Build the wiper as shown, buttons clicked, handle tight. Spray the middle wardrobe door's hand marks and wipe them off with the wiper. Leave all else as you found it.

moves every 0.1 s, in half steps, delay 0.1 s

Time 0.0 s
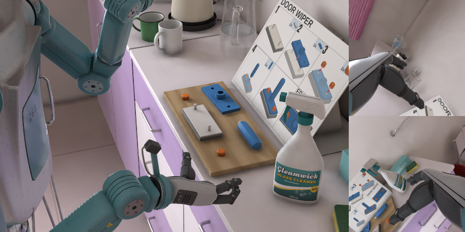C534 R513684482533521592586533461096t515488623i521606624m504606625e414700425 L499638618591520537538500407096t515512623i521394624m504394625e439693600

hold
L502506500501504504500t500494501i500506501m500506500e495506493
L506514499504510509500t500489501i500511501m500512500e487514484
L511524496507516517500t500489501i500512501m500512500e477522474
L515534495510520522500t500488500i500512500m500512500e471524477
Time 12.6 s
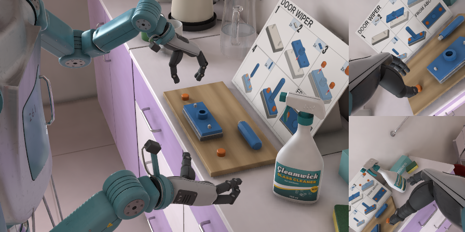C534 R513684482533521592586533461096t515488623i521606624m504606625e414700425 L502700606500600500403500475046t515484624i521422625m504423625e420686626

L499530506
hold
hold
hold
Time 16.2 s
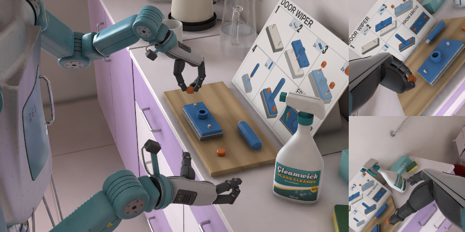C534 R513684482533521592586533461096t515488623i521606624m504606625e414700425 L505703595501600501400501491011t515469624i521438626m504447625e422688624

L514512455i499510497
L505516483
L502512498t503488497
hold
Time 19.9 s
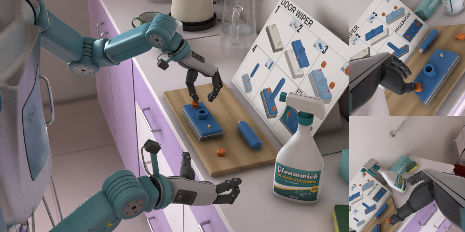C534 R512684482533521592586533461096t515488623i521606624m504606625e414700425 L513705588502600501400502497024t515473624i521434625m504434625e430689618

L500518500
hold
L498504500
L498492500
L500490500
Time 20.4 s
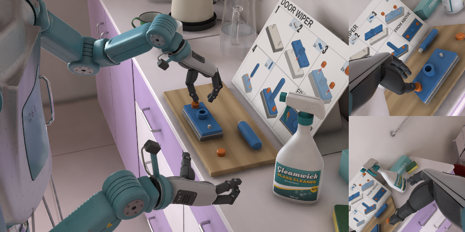C534 R513684482533521592586533461096t515488623i521606624m504606625e414700425 L513705588501600501400501497023t515472624i521434625m504434625e430689618

L500492500
hold
hold
L500476498500504500500t500503500i500498500m500497500
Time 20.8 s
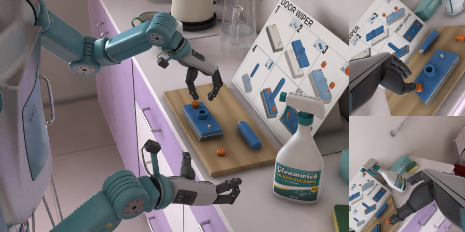C534 R513684482533521592586533461096t515488623i521606624m504606625e414700425 L513704588502600501400502497024t515473624i521434625m504434625e431688618

L500458490500510500500t500508500i500492500m500492500
L509470460500516500500t500511500i500489500m500489500
L516494426500518502500
L521508408500520502500i500496500
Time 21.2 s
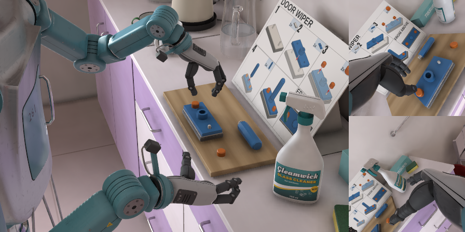C534 R513684482533521592586533461096t515488623i521606624m504606625e414700425 L514698582501600501400501505041t515481624i521425626m504425626e434686617

L520514404500520500500
L518518405500520500500
L518518405498518500500
L520518404498518500500
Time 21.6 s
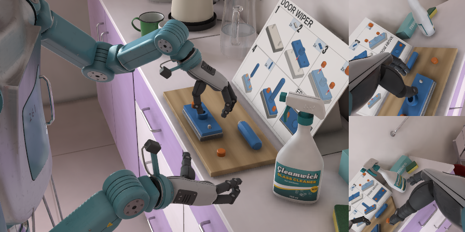C534 R513684482533521592586533461096t515488623i521606624m504606625e414700425 L518701561501600501402500520046t515484624i521423625m504422626e443687606

L519518409500518500500
L516514424500516500500
L511510443500512500500
L507506470
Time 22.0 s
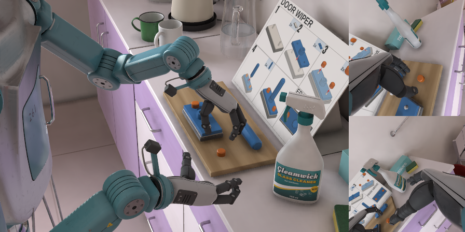C534 R513684482533521592586533461096t515488623i521606624m504606625e414700425 L522705543500600501405500532046t515484624i521423625m504422626e449687595

hold
L500500500
hold
L500502500t500496500i500503500m500503500
L500510500t500493500i500505500m500505500
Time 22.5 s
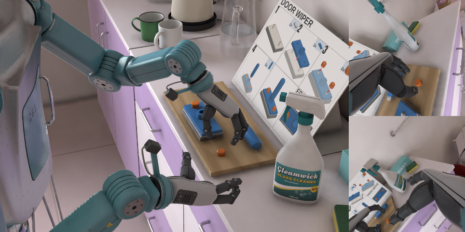C534 R513684482533521592586533461096t515488623i521606624m504606625e414700425 L523705541500600501406500533046t515484624i521423625m504422626e450686592

L500520498498500498500t500494500i500505500m500505500
L500530498t500495500i500505500m500505500
L500538498499500496500t500496500i500505500m500505500
L500536500t500496500i500505500m500506500
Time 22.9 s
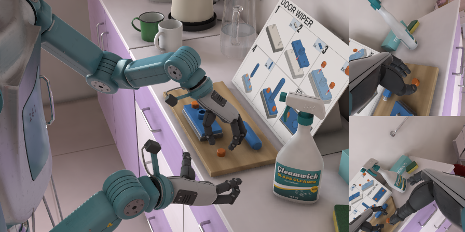C534 R513684482533521592586533461096t515488623i521606624m504606625e414700425 L523710541501600500406501533033t515477624i521429625m504429626e448688592

L500526500t500496500i500505500m500506500
L498514500t500496500i500506500m500506500
Lt500495500i500506500m500506500
Lt500495500i500506500m500506500
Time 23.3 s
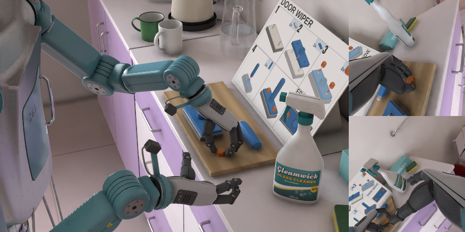C534 R513684482533521592586533461096t515488623i521606624m504606625e414700425 L523715541502600500406502533022t515473625i521436626m504436626e446690592

Lt500495500i500506500m500506500
Lt500501500i500501500m500506500
Lt500501499i500500499m500506499
Lt500494498i500505498m500501499
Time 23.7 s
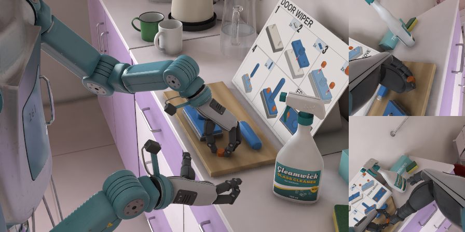C534 R513684482533521592586533461096t515488623i521606624m504606625e414700425 L523715541502600500406502533016t515472625i521438626m504442626e446690593

Lt501488497i500508498m500500499
hold
Lm501502499
L502496500
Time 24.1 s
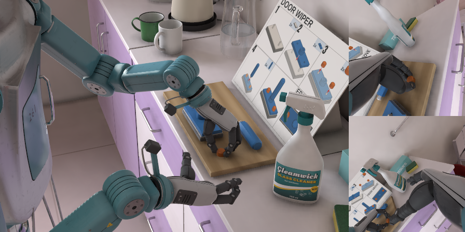C534 R513684482533521592586533461096t515488623i521606624m504606625e414700425 L523715541502600500406502533014t515470624i522439626m504442626e446690593

L502480500500498500500i499508498
L500462502500496500500t501490498
L495446515500492500500
L490442531500488500500i499508497
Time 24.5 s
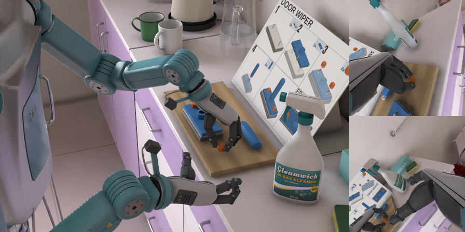C534 R513684482533521592586533461096t515488623i521606624m504606625e414700425 L523709541502600500405502531014t515470624i522440626m505442626e447689592

L484460552500488500500t502489497
L477484572500488502500t502488497i499509497m500503498e479500551
L474500578500490502500t503487496
L477506574502490500500t503487497
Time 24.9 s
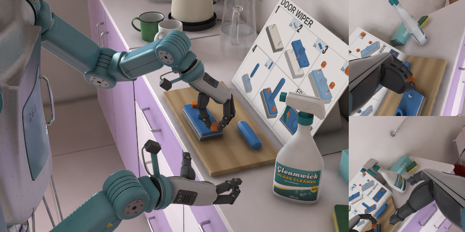C534 R513684482533521592586533461096t515488623i521606624m504606625e414700425 L519702554502600500402502522014t515470625i522440626m504442625e445688599

L486512545m500503499
L495516515t502488497i499510497
L498512502
hold
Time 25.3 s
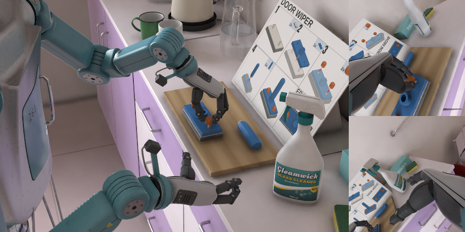C534 R513684482533521592586533461096t515488623i521606624m504606625e414700425 L516705561502600501402502519014t515470625i522439626m504442625e440689606

L500500500
hold
L502500498
L503502495
L505504495
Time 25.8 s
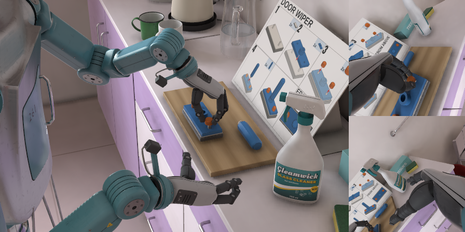C534 R513684482533521592586533461096t515488623i521606624m504606625e414700425 L516705561502600501402502519014t515470625i522439626m504442625e440689606

hold
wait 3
L498500500
L498502500
L498506500
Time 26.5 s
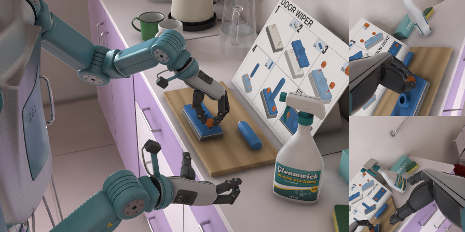C534 R513684482533521592586533461096t515488623i521606624m504606625e414700425 L517706561502600501402502519014t515470625i522439626m504442625e440690605

L500508500
L500508500
L500510500
L500510500
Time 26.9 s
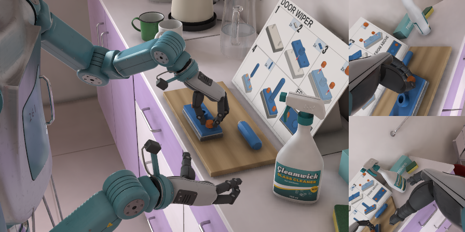C534 R513684482533521592586533461096t515488623i521606624m504606625e414700425 L516707561502600501402502519014t515470625i522439626m504442625e439690605

L500508500
Li499511496m500502500
hold
hold
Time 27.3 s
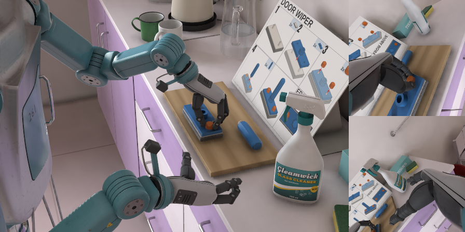C534 R513684482533521592586533461096t515488623i521606624m504606625e414700425 L516708561503600501402502519014t515470625i522440626m504442625e439690606

L500500500t501494498i499505498m500501499
L500498500t500499500i500500501m500500499
L500498498t500501500i500499500m500499500
L500496498t500501500i500499500m500498500
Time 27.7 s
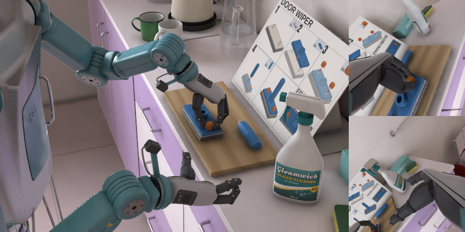C534 R513684482533521592586533461096t515488623i521606624m504606625e414700425 L516708561502600501402502519014t515470625i522439626m504442625e439690606

L500492500t500502500i500498499m500497500
L500486500t500502500i500497500m500497500
L502484500t500504500i500494500m500494500
L506484501t500502500i500496500
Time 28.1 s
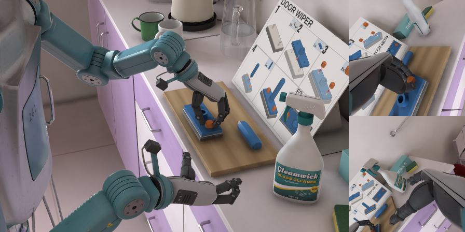C534 R513684482533521592586533461096t515488623i521606624m504606625e414700425 L516707561502600501402502519020t515473625i522437626m504439625e439690605

L512488500t500499500m500496500
L518492501i499501499
L522498500
L520502500
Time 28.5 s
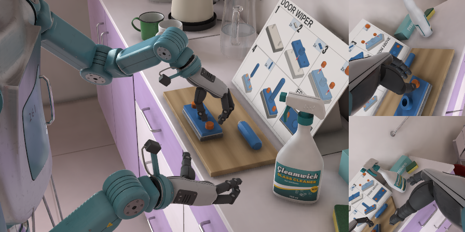C534 R513684482533521592586533461096t515488623i521606624m504606625e414700425 L519704561502600501402502519025t515474625i522433626m504434625e442688605

L512504500
L506506499
L502510500
L500514500
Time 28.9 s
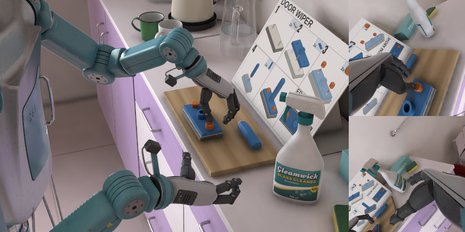C534 R513684482533521592586533461096t515488623i521606624m504606625e414700425 L522705561502600501402502519024t515473625i521434625m504434625e444688604

L498516500
L500520502
L500520502t500500499
L498518502
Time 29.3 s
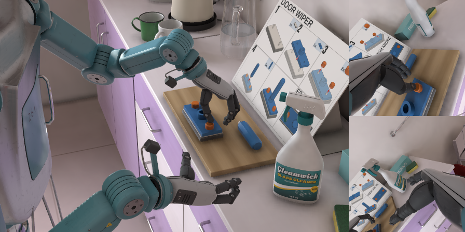C534 R512684482533521592586533461096t515488623i521606624m504606625e414700425 L522705561503600501402503519024t515473625i521434625m504434625e443688604

L498506502
L500492502t501499500
L500488500
Lt500500501
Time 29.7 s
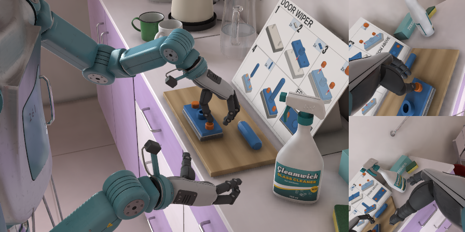C534 R513684482533521592586533461096t515488623i521606624m504606625e414700425 L522705561502600501402501519024t515473624i521434625m504434625e444688604

hold
hold
L500486500500492500500t500503500i500497500m500497500
L502470500498484500500t500509500i500491500m500491500
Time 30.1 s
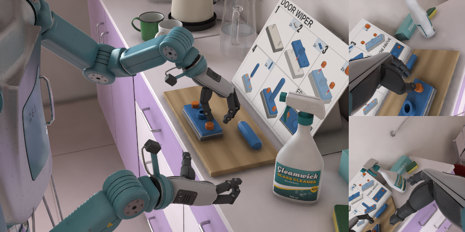C534 R513684482533521592586533461096t515488623i521606624m504606625e414700425 L522704561502600501402502519024t515473625i521434625m504434625e444688604

L514466497498476500500t500514500i500486500m500486500
L526476497500470502500t500512500i500488500
L541494492500468502500m500493500
L555508489500466502500
